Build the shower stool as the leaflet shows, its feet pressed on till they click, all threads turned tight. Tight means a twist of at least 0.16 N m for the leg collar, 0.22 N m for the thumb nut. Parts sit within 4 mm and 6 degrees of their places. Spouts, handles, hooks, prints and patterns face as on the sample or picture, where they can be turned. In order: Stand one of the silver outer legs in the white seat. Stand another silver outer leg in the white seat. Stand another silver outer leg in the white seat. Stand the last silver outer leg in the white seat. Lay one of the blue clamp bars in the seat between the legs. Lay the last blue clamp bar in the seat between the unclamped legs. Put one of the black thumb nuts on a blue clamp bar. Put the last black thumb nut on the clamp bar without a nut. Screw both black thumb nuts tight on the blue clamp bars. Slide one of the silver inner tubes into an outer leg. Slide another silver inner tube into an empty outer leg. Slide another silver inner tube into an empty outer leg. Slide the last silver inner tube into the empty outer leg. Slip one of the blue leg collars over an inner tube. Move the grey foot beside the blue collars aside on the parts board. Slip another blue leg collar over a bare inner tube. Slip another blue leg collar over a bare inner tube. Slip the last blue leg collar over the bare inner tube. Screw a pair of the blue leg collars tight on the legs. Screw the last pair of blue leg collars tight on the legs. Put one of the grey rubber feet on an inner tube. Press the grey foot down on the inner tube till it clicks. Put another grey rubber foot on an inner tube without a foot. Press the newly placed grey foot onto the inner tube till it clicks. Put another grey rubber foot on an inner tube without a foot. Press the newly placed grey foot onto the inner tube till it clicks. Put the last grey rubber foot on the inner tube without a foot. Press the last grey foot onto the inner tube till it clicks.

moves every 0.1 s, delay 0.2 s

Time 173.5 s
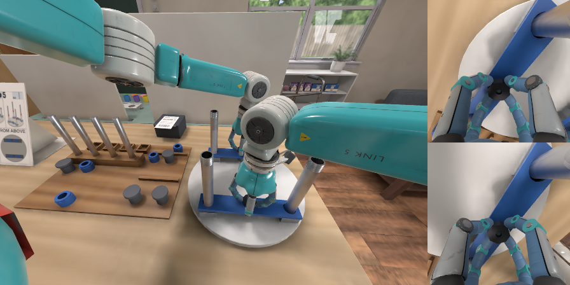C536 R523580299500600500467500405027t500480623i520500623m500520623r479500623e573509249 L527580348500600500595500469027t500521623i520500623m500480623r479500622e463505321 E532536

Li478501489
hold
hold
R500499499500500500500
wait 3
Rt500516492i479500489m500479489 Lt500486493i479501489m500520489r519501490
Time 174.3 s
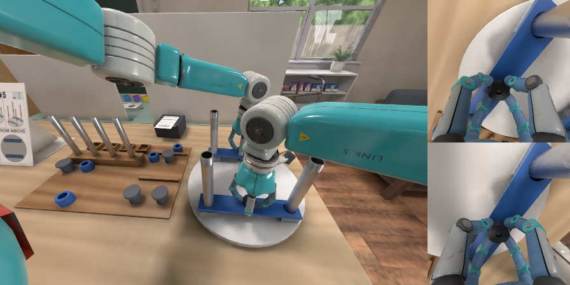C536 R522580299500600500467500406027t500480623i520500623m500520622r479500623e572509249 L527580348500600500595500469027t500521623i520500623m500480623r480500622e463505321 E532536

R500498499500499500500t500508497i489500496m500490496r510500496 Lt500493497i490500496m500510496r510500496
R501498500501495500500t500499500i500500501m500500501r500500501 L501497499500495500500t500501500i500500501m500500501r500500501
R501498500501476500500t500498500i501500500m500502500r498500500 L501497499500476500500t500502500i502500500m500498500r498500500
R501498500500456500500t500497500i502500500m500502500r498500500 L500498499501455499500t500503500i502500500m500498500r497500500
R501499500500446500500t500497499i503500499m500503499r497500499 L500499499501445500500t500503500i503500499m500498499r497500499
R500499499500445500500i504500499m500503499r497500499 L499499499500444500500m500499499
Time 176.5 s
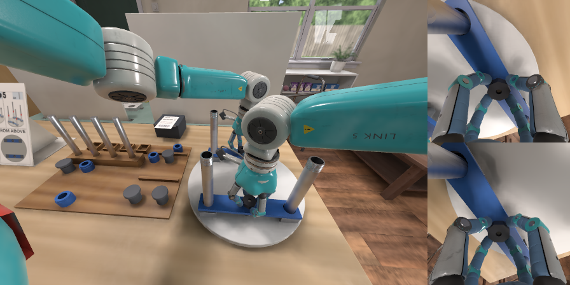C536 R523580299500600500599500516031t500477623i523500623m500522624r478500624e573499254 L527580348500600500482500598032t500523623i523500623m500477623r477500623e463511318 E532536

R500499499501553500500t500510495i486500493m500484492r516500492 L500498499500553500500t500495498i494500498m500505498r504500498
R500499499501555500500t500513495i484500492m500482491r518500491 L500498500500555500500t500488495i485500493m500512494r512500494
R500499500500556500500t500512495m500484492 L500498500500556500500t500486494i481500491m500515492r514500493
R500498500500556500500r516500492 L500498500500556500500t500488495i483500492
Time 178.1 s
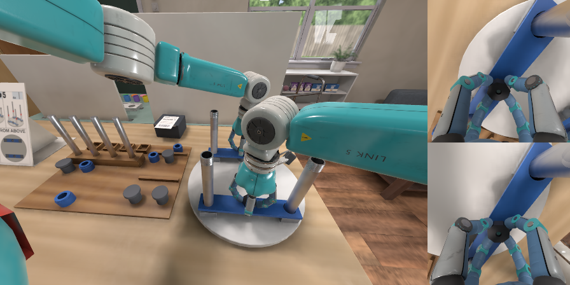C536 R522580299500600500467500406028t500478623i521500623m500520623r479500623e573509249 L527580348500600500595501469028t500521623i521500623m500479623r480500622e463505322 E532536

R501499499500455500500t500497500i503500500m500503500r497500500 L501498499500455500500t500503500i503500500m500497500r497500500
R500499499500445500500i503500500 L500499499500445500500t500503500i503500500
R499499499499444500500i502500500r499500499 L499499499500444500500m500499499r498500500
R499498500500444500500 L499499499500445500500
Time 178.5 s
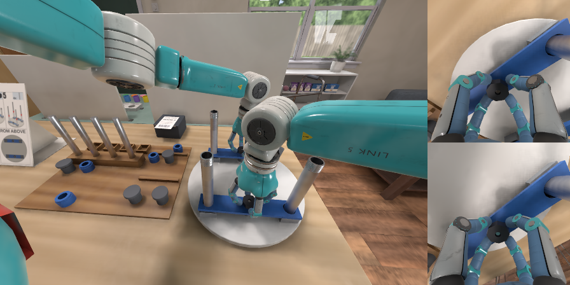C536 R523580299500600500511500401034t500476623i524500623m500523623r476500624e573507250 L527580348500600500599500513035t500524623i524500623m500475623r477500623e463506321 E532536

R499498499500444500500m500502500r498500500 L499499499500444500500i501500500m500499500
R500498499500444500500t500499500i501500500m500503500r498500500 L499499499501444501500t500501500i501500500r499500500
R500499499500444500500e500496503 L499498499501444501500m500498500r499500500
R499499499500445500500t500499500i501500500 L499498499501444500500i501500500m500499500r498500500
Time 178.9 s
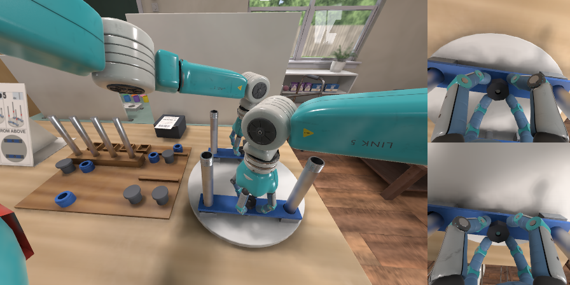C536 R523580299500600500580500441036t500475623i525500623m500525623r475500623e573503252 L527580348500600500558500581037t500525623i525500623m500475623r475500623e463508320 E532536

R499499499500448500500 L499499499500448500500m500499500
R499498500500467500500 L500499500500467500500
R500498499500488500500i501500500
R500499499 L500498499
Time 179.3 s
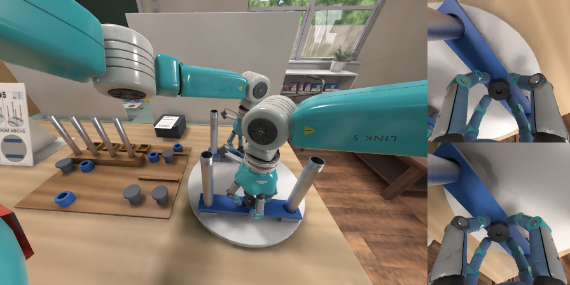C536 R523580299500600500599500513039t500474623i526500623m500527623r474500623e573500253 L527580348500600500486500599039t500526623i526500623m500474623r474500623e463510318 E532536

L499498499500500500500
hold
hold
R499498499
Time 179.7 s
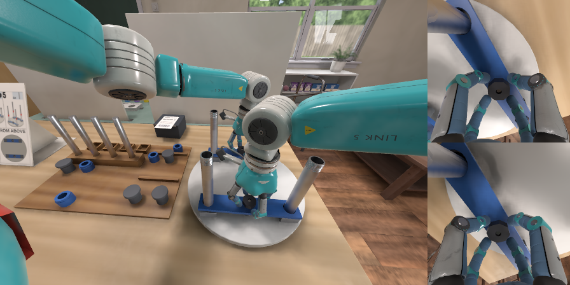C536 R523580299500600500599500517039t500474623i527500623m500527623r474500623e573500254 L527580348500600500481500598039t500526623i527500623m500474623r473500623e463511318 E532536

hold
hold
R499498499
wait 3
R500499500t500505500i496500500m500495500r505500500 L500498499t500495500i495500500m500504500r504500500
R500499500500501500500 L500498499500501500500
Rt500505500m500494500 L500498499500502500500t500495500i495500500m500504500
R500499499500505500500t500501500i496500500m500494500r505500500 L500498499500506500500t500500499i495500500m500504500r504500500
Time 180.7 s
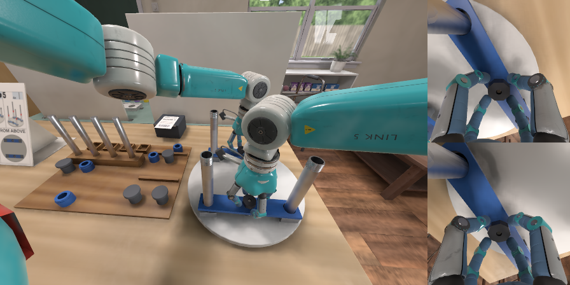C536 R523580299500600500599500517035t500476623i525500623m500525623r476500623e573500254 L527580348500600500481500598035t500524623i525500623m500475623r475500623e463510318 E532536

R500499499500524500500i496500501m500499500r501500500 L500498499500524500500t500501500i499500500m500504501r504500501e500501499
R500499500500544500500t500502499i499500500m500497499r502500499 L500498499500544499500m500499500r504500500
R500499500500553500500t500509497i491500496m500489495r510500496 L500499499500553499500t500493498i490500496m500507497r507500497
R499499499500555499500t500515493i483500491m500480490r519500491 L500499500500555500500t500486494i481500491m500515492r514500492
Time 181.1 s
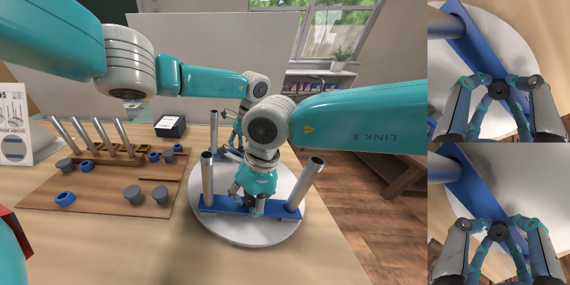C536 R523580299500600500600500501031t500477624i523500623m500522624r478500624e573500254 L527580348500600500497500600032t500524623i523500624m500478623r478500623e463510318 E532536

R500499499500556500500t500518491i478500488m500476487r524500487 L500498500500556500500t500483492i475500487m500522488r521500488
R500499499501556500500t500517492i479500489r522500488e501511494 L500498500500556500500t500489495i482500492m500515493r514500493
R500498500501556499500t500516492 L501497500500556500500i482500492m500516493
R500498500500556499500i480500490 L501497500500556500500t500488494i480500490m500518491r516500492
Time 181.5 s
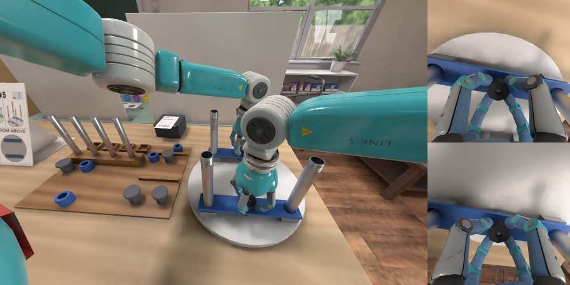C536 R522580299500600500571500429028t500479623i521500622m500520623r480500623e573503252 L527580348500600500570500572028t500521622i521500623m500480622r480500622e463508320 E532536

R500498500500556500500 L501497500499555500500t500486494i477500489m500520490r519500491
R500498499501552500500 L501497500499552500500t500486493i476500488m500521489r520500490
R500498499501533500500 L501497499500533499500
L501497499500512499500
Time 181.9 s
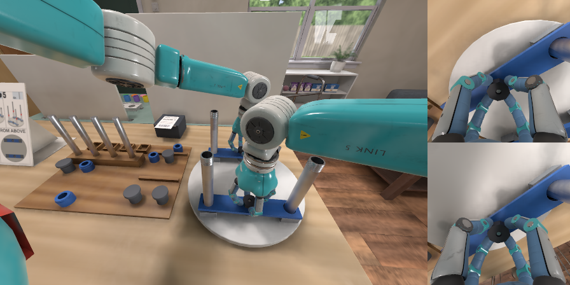C536 R523580299500600500496500400027t500479623i521500622m500520623r480500623e573507250 L527580348499600500600501498028t500521622i521500623m500480622r480500622e464506321 E532536

hold
L502497499500500500500
hold
Rt500512495i484500493m500483492r517500492 Lt500489495i482499491m500516492r516499492
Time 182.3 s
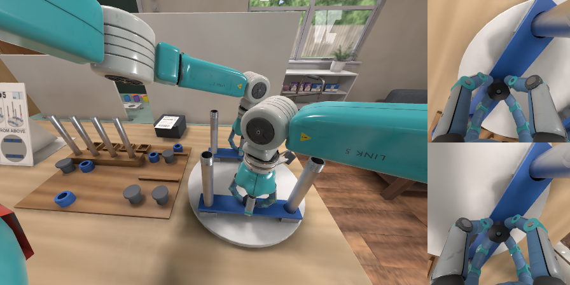C536 R522580299500600500467500405027t500479623i521500622m500520623r480500623e573509249 L527580348500600500595500469027t500521622i521500623m500480622r480500622e463505321 E532536

Rt500504499i494500498m500494498r506500498 Lt500496499i494500498m500506498r506500498
R500499500500495500500t500499500i501500500m500501500r499500500 L501497499500495500500t500501500i501500500m500499500r499500500
R501499500500476500500t500498500i502500500m500502500r498500500 L501498499500475500500t500502500i502500500m500498500r498500500
R500499499500456500500t500497500i503500500m500503500r497500500 L501498499500455499500t500503500i503500500m500497500r497500500e500507497
R500499499499446500500t500497500i503500500r497500500 L500499499501446500500t500503500
